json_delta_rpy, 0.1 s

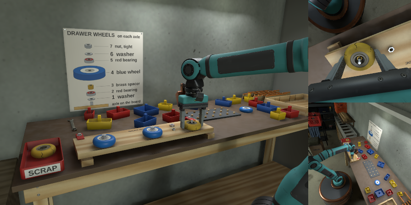R 376 60 57, 0 0 -100, 31 95 0, 74. Base. Camera -185 670 345, 78 -58 -24, -59 -80 1

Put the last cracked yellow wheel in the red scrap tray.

{"arm": {"position": {"x": 0.4, "y": 0.0, "z": 7.5}, "grip": 0.59}}
